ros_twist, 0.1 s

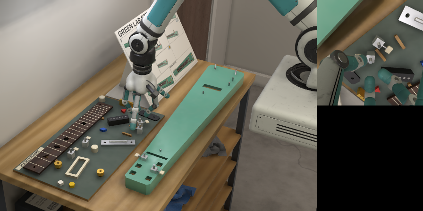R 565 17 72, 0 1 -100, 100 -5 0, 26, tips 0 -21 147, 113 -37 129, 12 17 146, -13 17 147, -112 -37 130. Base. Camera -56 1243 976, 35 -77 -54, -90 -44 4

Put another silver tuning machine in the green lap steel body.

twist: {linear: {x: 0.006, y: 0.006, z: -0.027}, angular: {x: 0.00, y: 0.00, z: 0.00}}
gripper: {position: 0.026}
thumb: {thumb_x: 0.000, thumb_y: 0.000, thumb_z: 0.000}
index: {index_x: 0.000, index_y: 0.000, index_z: 0.000}
middle: {middle_x: 0.000, middle_y: 0.000, middle_z: 0.000}
ring: {ring_x: 0.000, ring_y: 0.000, ring_z: 0.000}
little: {little_x: 0.000, little_y: 0.000, little_z: 0.000}
cmd_vel: {linear: {x: 0.000, y: 0.000}, angular: {z: 0.00}}
